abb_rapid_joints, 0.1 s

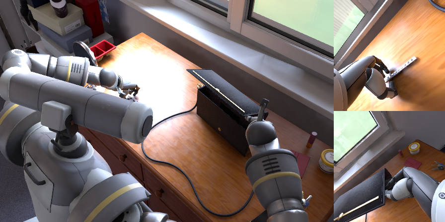R joints 120 64 -91 115 -107 46 -51, 693 -157 229, 27 86 -42, 69 -48 -54, 0, tips 13 31 104, 13 48 106, 5 37 62, -8 34 56, -18 33 50. L joints 108 77 -108 111 41 -45 62, 619 371 0, -1 5 -100, -100 -7 0, 13, tips 14 -21 91, 14 -57 92, 5 -37 62, -8 -34 56, -18 -33 50. Torso joints 156. Camera 71 -494 994, 44 52 -73, 73 -68 -4
T_ROB_R: MoveAbsJ [120.0,64.4,-90.8,115.0,-106.6,46.1,-50.6], vmax, fine, tool0;
T_ROB_R: g_MoveTo 0.0;
T_ROB_R: Set_thumb [12.5,31.0,104.3];
T_ROB_R: Set_index [13.5,47.9,105.6];
T_ROB_R: Set_middle [5.1,36.7,62.5];
T_ROB_R: Set_ring [-8.3,33.8,55.7];
T_ROB_R: Set_little [-18.2,32.9,50.2];
T_ROB_L: MoveAbsJ [108.3,77.0,-107.8,111.3,41.4,-45.1,61.5], vmax, fine, tool0;
T_ROB_L: g_MoveTo 13.4;
T_ROB_L: Set_thumb [14.0,-21.0,90.6];
T_ROB_L: Set_index [14.1,-57.5,91.8];
T_ROB_L: Set_middle [5.1,-36.6,62.2];
T_ROB_L: Set_ring [-8.5,-33.8,55.6];
T_ROB_L: Set_little [-18.2,-33.3,50.4];
Set_torso [155.8];

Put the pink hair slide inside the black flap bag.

T_ROB_R: MoveAbsJ [120.0,64.4,-90.8,114.9,-106.6,46.2,-50.5], vmax, fine, tool0;
T_ROB_R: Set_thumb [13.3,30.6,104.8];
T_ROB_R: Set_index [13.4,48.0,105.6];
T_ROB_R: Set_middle [5.1,36.6,63.2];
T_ROB_R: Set_ring [-8.6,33.9,56.2];
T_ROB_R: Set_little [-18.1,33.0,50.2];
T_ROB_L: MoveAbsJ [108.0,76.9,-107.8,111.2,41.1,-44.9,61.7], vmax, fine, tool0;
T_ROB_L: g_MoveTo 13.1;
T_ROB_L: Set_thumb [14.1,-21.0,90.6];
T_ROB_L: Set_index [14.0,-57.6,91.2];
T_ROB_L: Set_middle [5.9,-36.7,62.5];
T_ROB_L: Set_ring [-8.5,-33.8,55.7];
T_ROB_L: Set_little [-18.0,-33.3,50.4];
